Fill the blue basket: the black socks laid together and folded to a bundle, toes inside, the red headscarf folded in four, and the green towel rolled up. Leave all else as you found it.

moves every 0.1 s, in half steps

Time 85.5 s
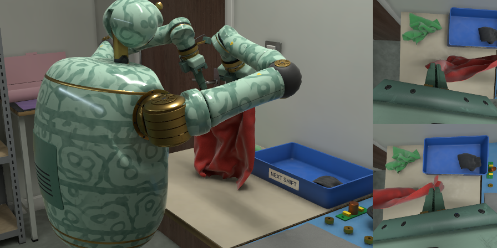C516 R548595644533588533572500430002e557563561 L515595686534592520540505409002e434562707

R593436448502534497500 L610434473501490484500
R589448455502526497500 L601446472503486485500
R580460464502518497500 L588458471501484487500
R567476474502512497500 L568474475500484488500
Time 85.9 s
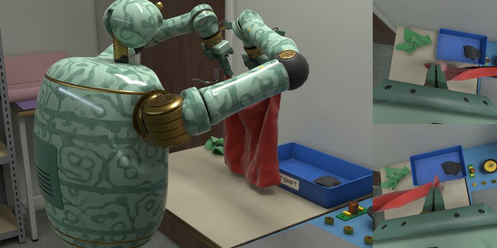C516 R566584634540587528557500418002e559556552 L536584680540588524549502413002e453555699

R552486481 L551486483501488491500
R528494490501504498500 L527496491
L509498497
hold
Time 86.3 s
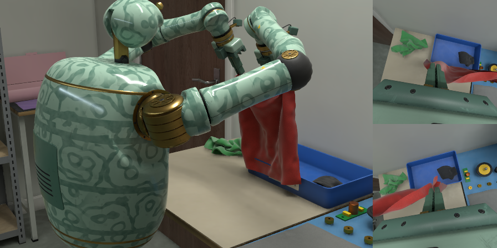C516 R573582632542587527554501416002e559556549 L543582678542587527554500416002e459554696

R497498501
hold
L500500500500498500500
hold
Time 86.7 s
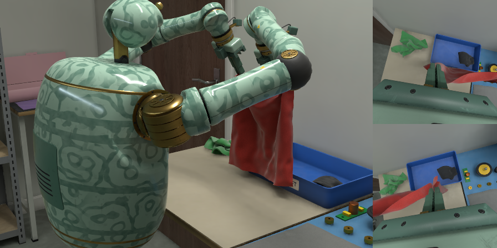C516 R573582632542587527554500416002e559556549 L543582678542587527554500416002e459554696

hold
hold
hold
hold
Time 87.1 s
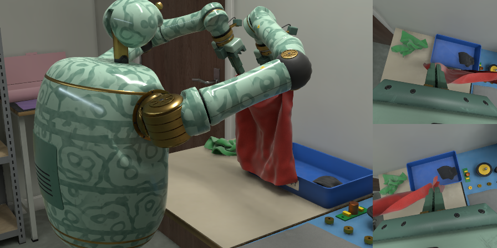C516 R573582632542587527554500416002e559556549 L543582678542587527554500416002e459554696

R497500501
hold
hold
hold
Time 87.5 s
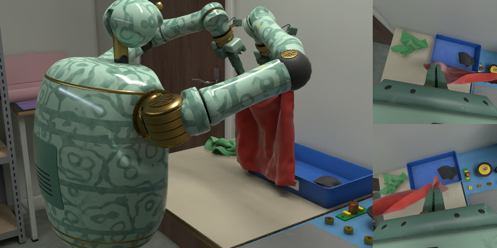C516 R573582632542587527554500416002e559556549 L543582678542587527554500416002e459554696

hold
hold
hold
hold
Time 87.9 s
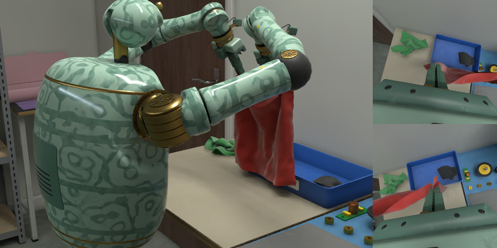C516 R573582632542587527554500416002e559556549 L543582678542587527554500416002e459554696

hold
hold
hold
hold
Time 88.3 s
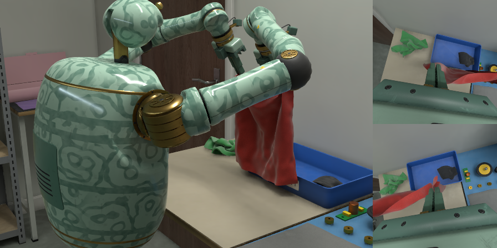C516 R573582632542587527554500416002e559556549 L543582678542587527554500416002e459554696

hold
hold
hold
hold
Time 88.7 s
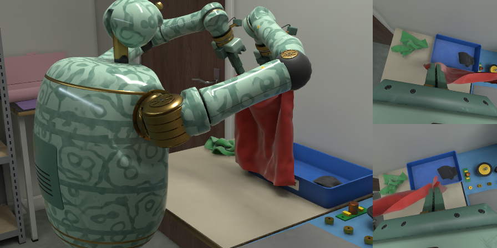C516 R573582632542587527554500416002e559556549 L543582678542587527554500416002e459554696

hold
hold
hold
hold
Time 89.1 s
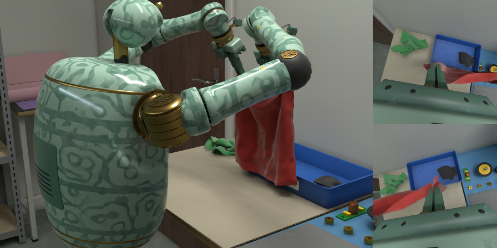C516 R573582632542587527554500416002e559556549 L543582678542587527554500416002e459554696

hold
hold
hold
hold
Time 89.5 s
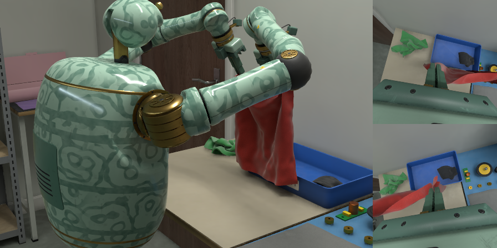C516 R573582632542587527554500416002e559556549 L543582678542587527554500416002e459554696

hold
hold
hold
hold
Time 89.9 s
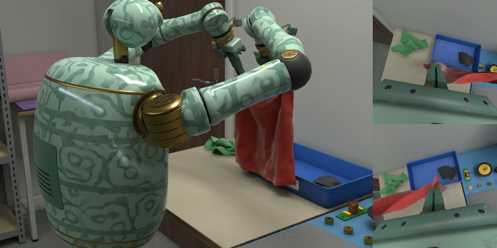C516 R573582632542587527554500416002e559556549 L543582678542587527554500416002e459554696

hold
hold
hold
hold
hold
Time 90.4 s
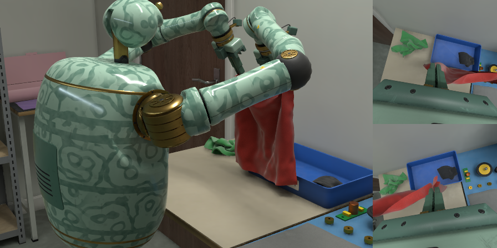C516 R573582632542587527554500416002e559556549 L543582678542587527554500416002e459554696

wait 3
R505496489 L492498509
R511494479e507506485 L486496517
R513494475 L483494522
R511500476 L483498520
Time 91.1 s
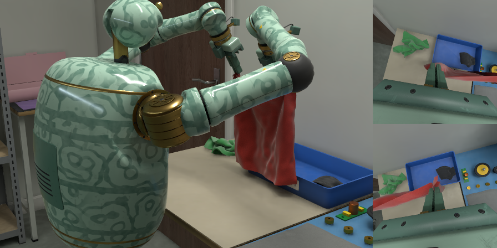C516 R575582629542587527554501416002e560557546 L541581681542587527554500416002e456554697

R498518477497500505500 L477518507498500503500
R479542477493500507500 L470544491495500508500
R459570471490500512500 L457570475491500513500
R446586465489500517500 L445588467488500519500
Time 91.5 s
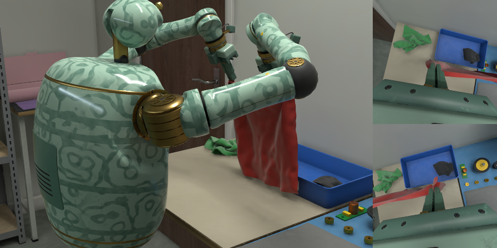C516 R571590624538589524554500416002e562561543 L535590680537590524554500416002e453558700

R439592458487500520500 L437592462487500520500
R435590456487500520500 L433592460487500520500
R434588455487500520500 L432590459487500520500
R430586453487500520500 L430588457487500520500
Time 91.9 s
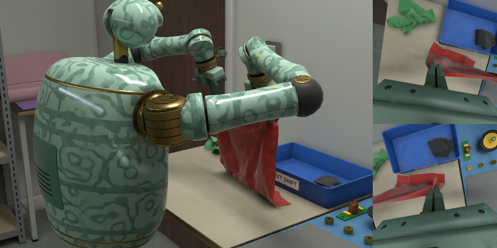C516 R558609616525595517555501416002e564571539 L522609672525596516554499416002e450567704

R429584452485502519500 L427586455489500521500
R427582451485502519500 L425584454489500521500
R425580450485500519500 L423580453487500520500
R422576448487500520500 L420578451487500520500
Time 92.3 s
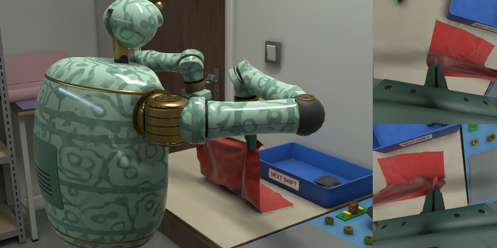C516 R543626606512599508554500416002e565581536 L507626662512599507554500416002e447577706

R419572445487500520500 L418574447487500520500
R415566443485500519500 L416568446489500521500
R412558441485500519500 L411560446489500521500
R412554444488500519500e488562492 L411556446488500519500
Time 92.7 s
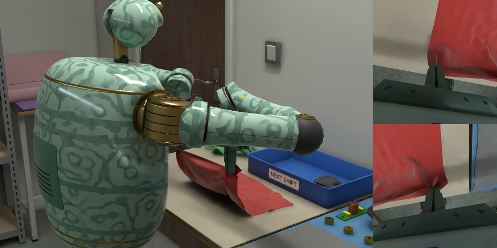C516 R526640595498600499555500416002e564592534 L490640651498600499554500416002e445586707

R429562455490500515500 L427562455490500515500
R451572466491502511500 L448572469492500512500
R471582479492502509500 L470582481492500512500
R481584488495500508500 L481584488494500510500
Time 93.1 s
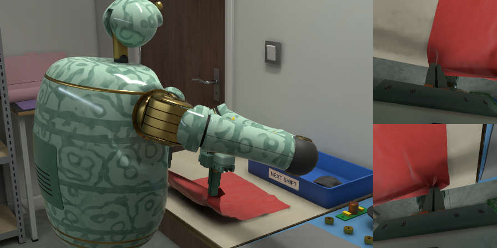C516 R515655588489599493554500416002e561605532 L479655644489599492555499416002e442597706

R490568494496500507500 L490568494497500508500
R496546495498500503534 L496546500500500504534
R501524498499500502500 L500524500499502502500
hold
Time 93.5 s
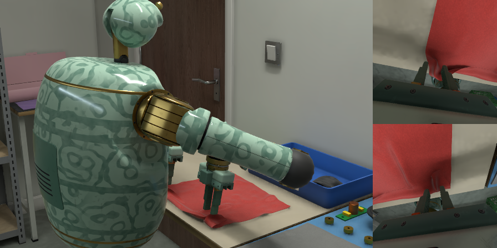C516 R514665587485598491554500416036e559611530 L478666643485598490554500416036e441602704

hold
R500496500 L499494502
R501474498502500497500 L496474502502500497500
R507448497504500493500 L498450506504500493500
